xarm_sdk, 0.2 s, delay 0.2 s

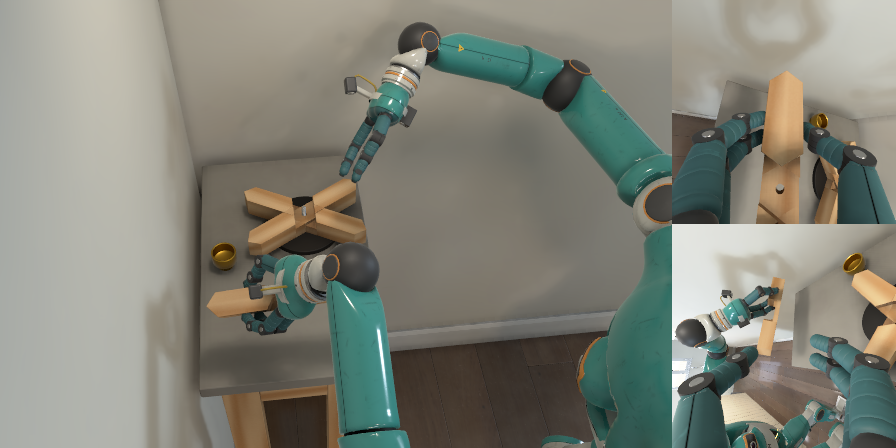R 579 -219 225, 25 84 -48, 32 -54 -78, 57, tips 0 -38 146, 12 36 147, -12 36 146. L 685 15 144, 67 -14 -73, 36 -80 48, 32, tips 0 24 145, 12 -25 146, -12 -25 147. Base. Camera 417 574 1047, 15 -62 -77, -97 -24 0
right.set_servo_cartesian([579.0, -218.7, 225.3, -121.7, -23.9, -2.7])
right.set_gripper_position(383)
right.move_thumb(0.0, -37.6, 145.6)
right.move_index(11.5, 36.4, 146.6)
right.move_middle(-11.5, 36.4, 146.1)
left.set_servo_cartesian([684.6, 15.5, 144.3, 146.3, -29.1, 42.5])
left.set_gripper_position(213)
left.move_thumb(0.0, 24.0, 145.0)
left.move_index(11.5, -24.6, 146.4)
left.move_middle(-11.5, -24.7, 146.5)
base.move(0.0, 0.0, 0.0)

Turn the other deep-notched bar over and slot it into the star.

right.set_servo_cartesian([579.0, -188.2, 274.2, -108.8, 6.1, -24.6])
right.set_gripper_position(387)
right.move_thumb(0.0, -37.9, 145.6)
right.move_index(11.5, 36.8, 146.6)
right.move_middle(-11.5, 36.7, 146.1)
left.set_servo_cartesian([706.8, -15.0, 185.3, 122.7, -4.4, 55.8])
left.set_gripper_position(115)
left.move_thumb(0.0, -4.8, 132.1)
left.move_index(11.5, -0.8, 137.5)
left.move_middle(-11.5, -0.8, 137.5)
base.move(0.0, -0.1, 0.0)
